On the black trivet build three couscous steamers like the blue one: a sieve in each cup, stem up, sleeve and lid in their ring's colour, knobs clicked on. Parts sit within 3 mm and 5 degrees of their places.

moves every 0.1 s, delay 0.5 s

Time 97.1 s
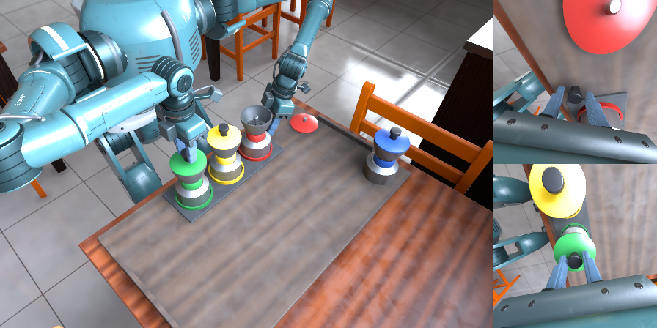C549 R466655385501600500572499430033e412596332 L515693446473596492528500404036e554612517

R500494500 L501493500
R499487499500500500531 L503486501
R497483497e493489502 L511482503
R494482494 L520482505
R487485487 L531481507
R479489479 L539481508
R473493472 L541483509
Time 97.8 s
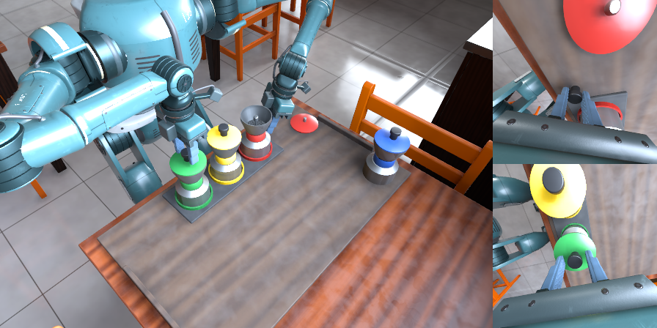C549 R466654385501600500572499430039e412596332 L515691446473596492528500404024e554612517

R469494469 L539487509
R472496471 L531494507
R476496475 L524500505
R483498483500500501500 L514506503
R489499489 L505510502
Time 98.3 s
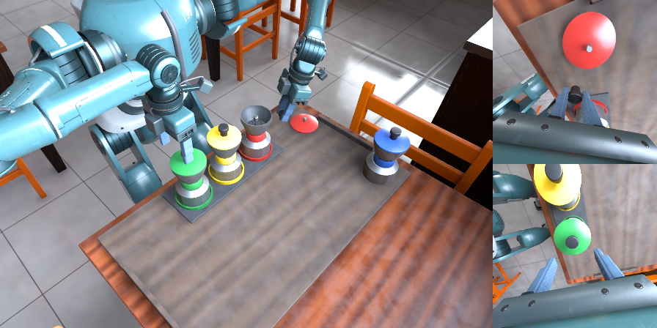C549 R460646379501600500572499430070e401593331 L528681449473596492528500404024e549610527

R495499494 L501509501500500500500
L500505499
hold
hold
hold
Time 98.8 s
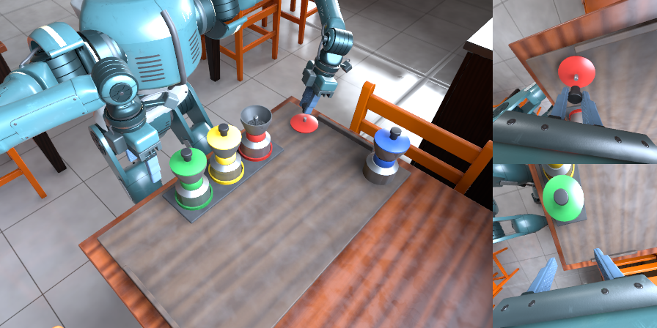C549 R446644365501600500572500430070e378600334 L543678452473596492528500404024e547611530

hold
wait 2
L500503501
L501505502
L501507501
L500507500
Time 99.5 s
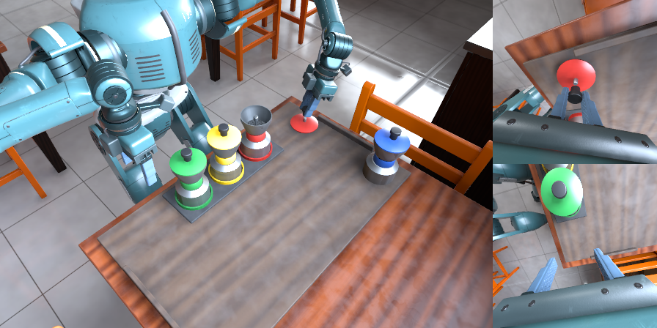C549 R445643363500600500572500430070e377600334 L544681452473596492528500404024e547611530

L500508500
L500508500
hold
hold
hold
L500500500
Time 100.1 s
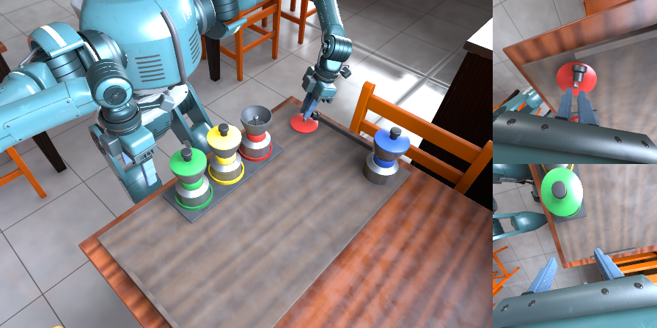C549 R445643364500600500572500430070e377600334 L544684452473596492528500404008e547611530

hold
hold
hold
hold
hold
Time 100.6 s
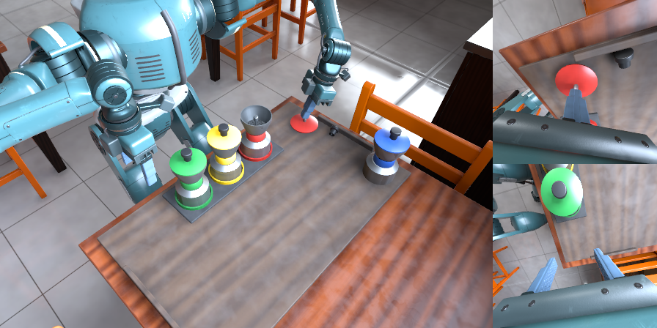C549 R445643364500600500572500430070e377600334 L544686453473596492528500404000e547612529

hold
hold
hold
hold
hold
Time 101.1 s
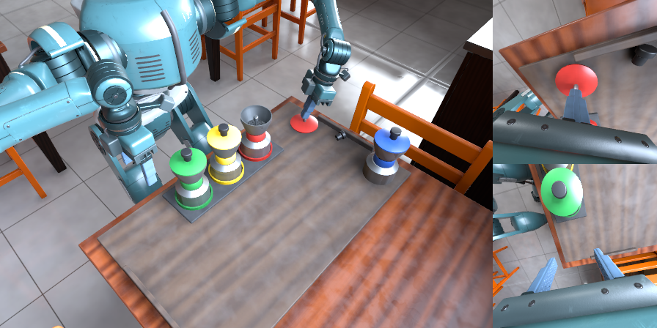C549 R445643364500600500572500430070e377600334 L544686453473596492528500404000e547612529

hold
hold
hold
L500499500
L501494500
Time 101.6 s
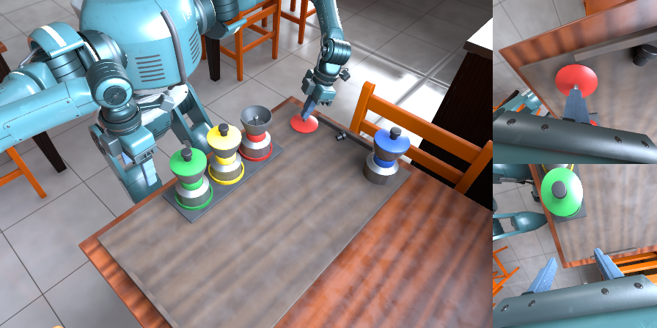C549 R445643364500600500572500430070e377600334 L544686453473596492528500404000e547612529

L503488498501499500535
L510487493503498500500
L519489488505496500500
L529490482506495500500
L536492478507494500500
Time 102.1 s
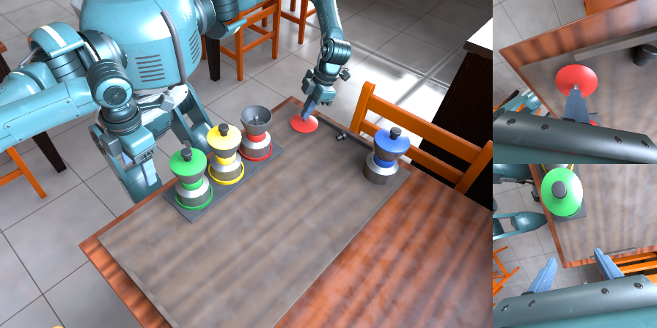C549 R445643364500600500572500430070e377600334 L544686453473596492528500404000e547612529

L538495476508494500500
L536499476508494500500e513492459
L530503481506495499500e510495463
L523507486505496499500
L513510493503497499500
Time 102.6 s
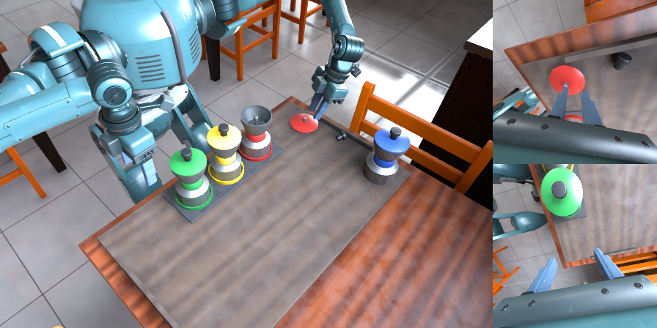C549 R445643364500600500571500430070e377600334 L552680448473596497533506406030e551609522

L505512497
L501509500
L500505500500500500500
hold
L500500500
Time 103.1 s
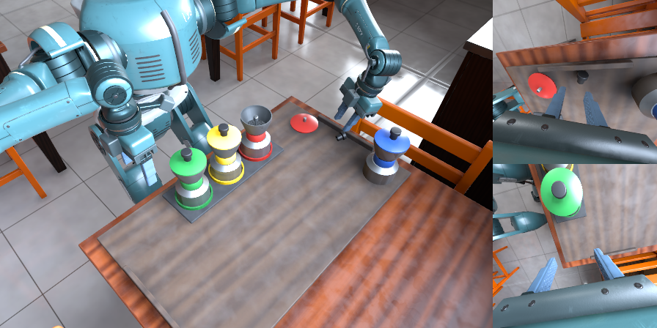C549 R445643363500600500572500430070e377600334 L568679436473596506542517411035e558607502

hold
hold
hold
L500504500500499500500
L500508501500498500500
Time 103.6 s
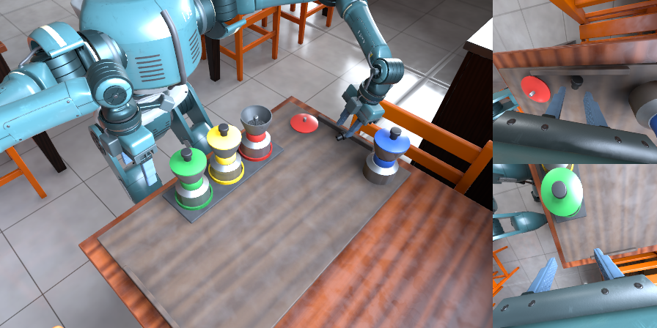C549 R445643364500600500572500430070e377600334 L570683436473596507543518412035e558608500

L500512502
L499514502
L499514502
L499511502
L500508502
L500506501
hold
